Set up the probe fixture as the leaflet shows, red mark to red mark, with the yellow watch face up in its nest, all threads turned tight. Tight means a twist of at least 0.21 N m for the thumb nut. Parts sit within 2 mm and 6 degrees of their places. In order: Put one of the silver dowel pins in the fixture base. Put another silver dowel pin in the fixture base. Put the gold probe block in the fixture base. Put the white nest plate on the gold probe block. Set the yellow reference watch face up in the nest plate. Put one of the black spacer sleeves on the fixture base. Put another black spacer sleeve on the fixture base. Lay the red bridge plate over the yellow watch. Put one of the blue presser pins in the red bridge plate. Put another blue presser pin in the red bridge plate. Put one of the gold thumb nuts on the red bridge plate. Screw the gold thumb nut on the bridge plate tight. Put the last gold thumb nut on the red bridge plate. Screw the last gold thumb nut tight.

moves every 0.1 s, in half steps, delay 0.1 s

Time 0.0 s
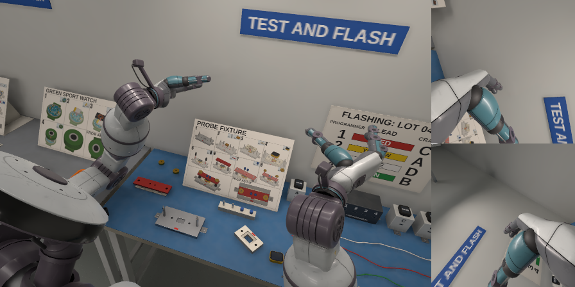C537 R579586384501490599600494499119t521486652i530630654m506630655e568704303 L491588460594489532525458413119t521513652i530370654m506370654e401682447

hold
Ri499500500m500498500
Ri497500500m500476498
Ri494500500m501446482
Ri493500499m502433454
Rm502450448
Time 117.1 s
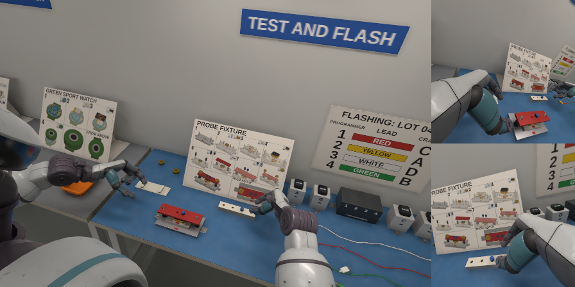C537 R546692418442573537554501584013t522535653i523581655m509554593e549678264 L435681426575561474467500406035t522480653i521404655m509446593e279666372

R460550526
R461548524
R467540520
R478526514501502498500
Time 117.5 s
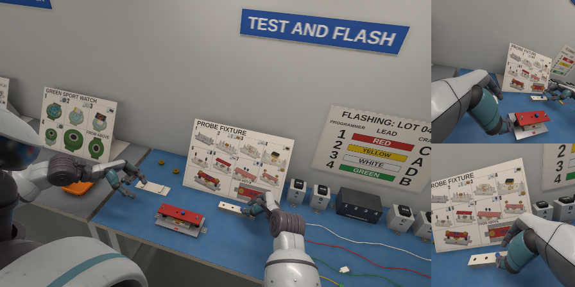C537 R539701423442572538555500584013t522535653i523581655m509554593e544684267 L435681426575561474467500406035t522480653i521404655m509446593e279666372

R488514508
hold
hold
hold
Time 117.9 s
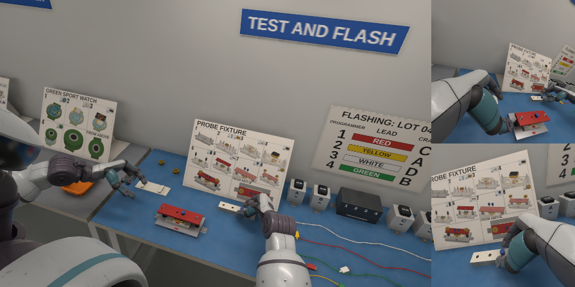C537 R536705424443572539555500583013t522535653i523581655m509554593e541687268 L435681426575561474467500406035t522480653i521404655m509446593e279666372

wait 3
Rt499502501i500495500
Rt500504500i501494500
Rt500504500i501494500
Rt500506500i501493500
Ri501494500
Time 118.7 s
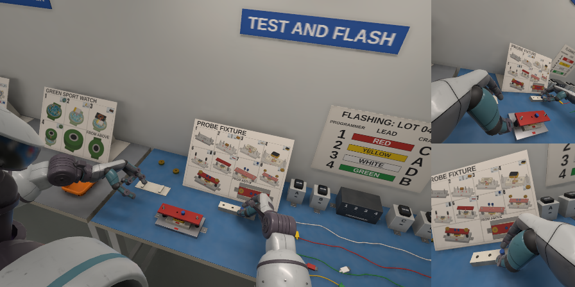C537 R536705424443572539555500583007t522538653i524576655m509554593e541687268 L435681426575561474467500406035t522480653i521404655m509446593e279666372

Rt500504500i501494500
Rt500501499i500498499
Rt500505498i500495498m500500498
Rt500507498i500493497m500499496
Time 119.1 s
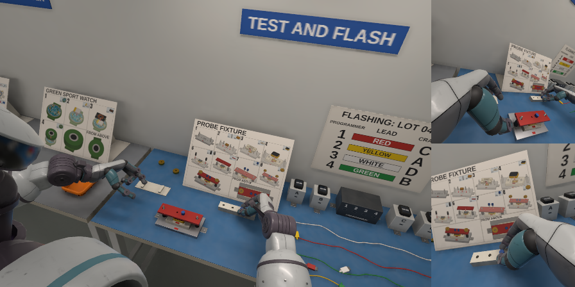C537 R536705424443572539555499583002t522540654i525572656m509554593e542686268 L435681426575561474467500406035t522480653i521404655m509446593e279666372

Ri501493498
R500498500t500504499i501495498m500500496
R500490500t500503499i501496499m500500496
R500482500i501495499
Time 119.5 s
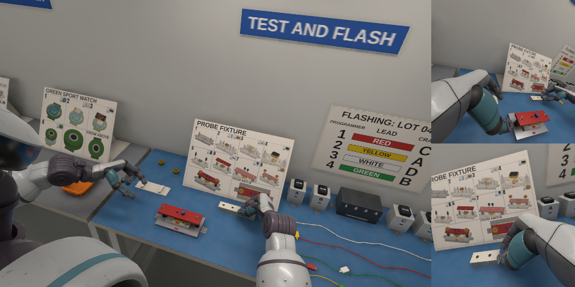C537 R536705424443572539555500583000t522542653i524572655m509553589e542686268 L435681426575561474467500406035t522480653i521404655m509446593e279666372

R500478500m500501497
R500476500
R500470500
R490456498500498500500
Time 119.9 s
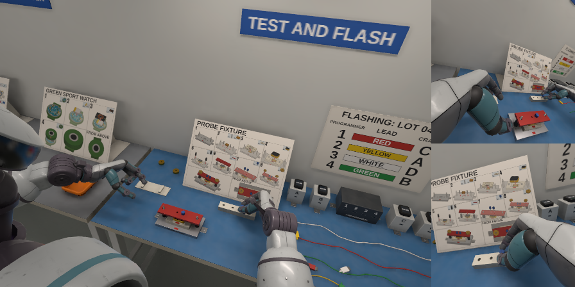C537 R536700424443572539556499583001t521541653i525571655m509554585e543686269 L435681426575561474467500406035t522480653i521404655m509446593e279666372

R474442495500494500500
R455426493500492500500
R442420491500490500500
R432424489500490500500
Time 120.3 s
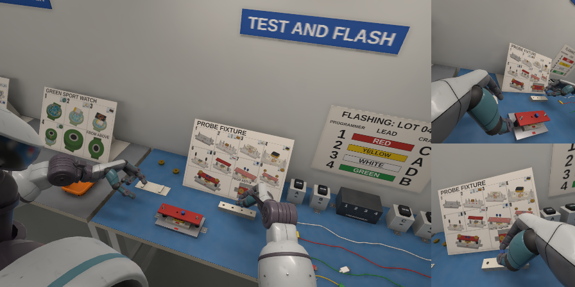C537 R531689424442572537553499585002t521541653i525571655m509555585e545683270 L435681426575561474467500406035t522480653i521404655m509446593e279666372

R423434485498488499500t501505499
R411452483497488501500
R403474482499488502500t501506499i500495498m500500499
R398492482499488502500t501506499i501494498m500500498
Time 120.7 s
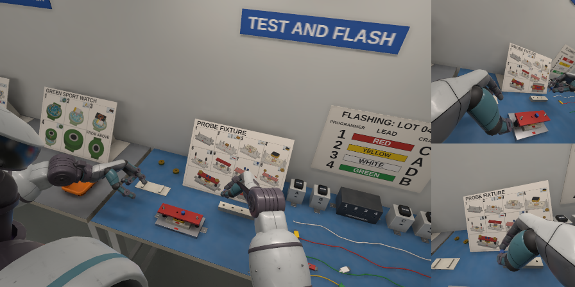C537 R517676421440573533547499588001t521541653i525571655m509555585e547682274 L435681426575561474467500406035t522480653i521404655m509446593e279666372

R396502481500488500500m500500497
R398510482500490500500t501505499
R401526481500488500500i501495499
R407542482502488501500t501504499i500496499m500500501
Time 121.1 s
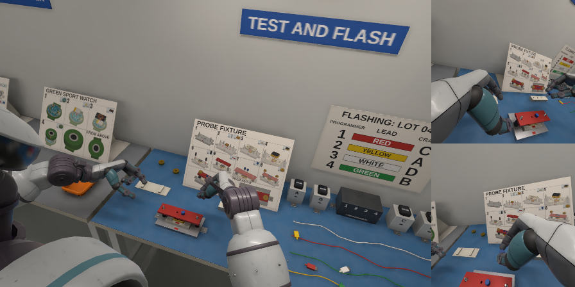C537 R493675417438573527540500592001t522541653i525571655m509555582e542686276 L435681426575561474467500406035t522480653i521404655m509446593e279666372

R415554483502490501500m500500502
R435556488500492500500
R461548493m500500502
R486532498
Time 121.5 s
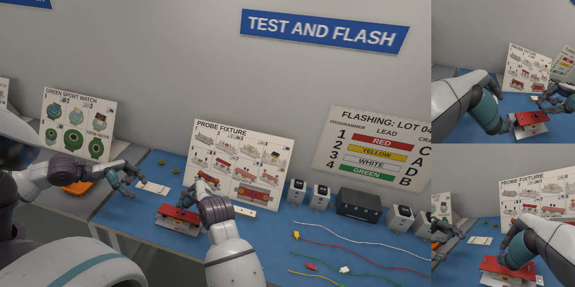C537 R476685413436573523533499594001t522541653i524571655m509555584e534693275 L435681426575561474467500406035t522480653i521404655m509446593e279666372

R496518498
hold
hold
hold
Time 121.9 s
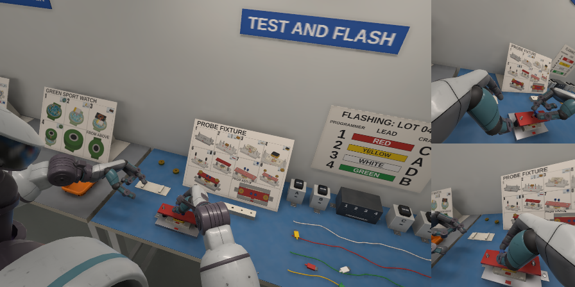C537 R474689413436573523532499595001t522541653i524571655m509555585e532694273 L435681426575561474467500406035t522480653i521404655m509446593e279666372

R500500500
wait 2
R501502503490500502500
R499504506481500502500
R499504506486498502500
R501506503493498501500
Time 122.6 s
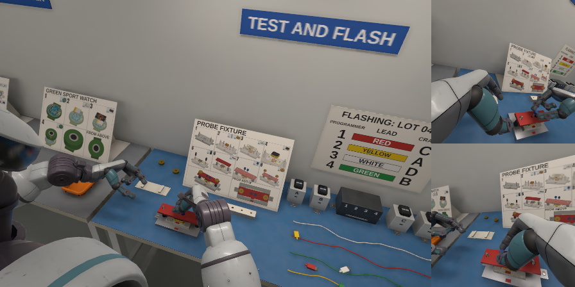C537 R474690413435573518533505594001t522541653i524571655m509555585e533694276 L435681425575561474467500406035t522480653i521404655m509446593e279666372

R500506500
R500504500
R500504500
R500504500
